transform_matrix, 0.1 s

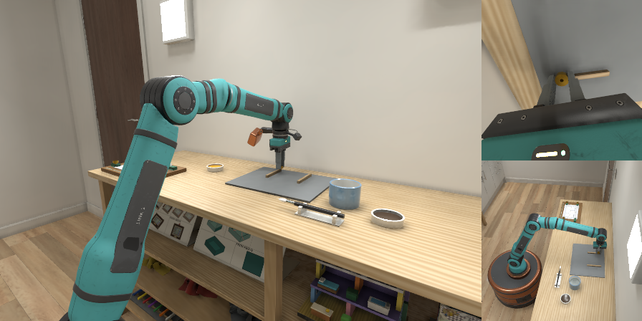R 854 193 882, 0 0 -100, -93 -36 0, 24. Base. Camera 36 -621 1180, 58 78 -23, 80 -60 -2
matrix: 0.359 -0.933 0.001 0.854 -0.933 -0.359 0.001 0.193 -0.001 -0.002 -1.000 0.882; gripper: 0.024
base: 0.000 0.000 0.000

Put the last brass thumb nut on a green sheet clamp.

matrix: 0.508 -0.861 0.000 0.822 -0.861 -0.508 0.001 0.224 0.000 -0.001 -1.000 0.894; gripper: 0.000
